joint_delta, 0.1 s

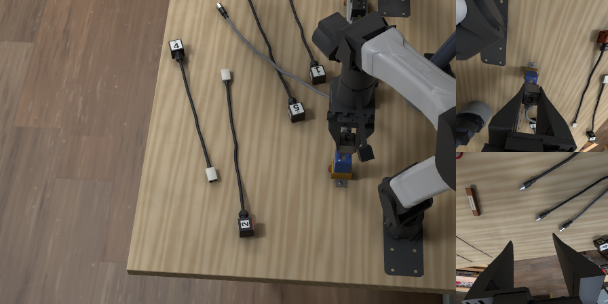R joints 1 26 73 82 90 1, 400 -292 119, -1 0 -100, -1 100 0, 75. L joints 53 -21 123 79 92 -38, 172 207 117, 3 2 -100, 100 -2 2, 27. Camera 272 926 1281, 8 -51 -86, -100 -8 -5

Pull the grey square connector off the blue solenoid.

L426525486499493446490
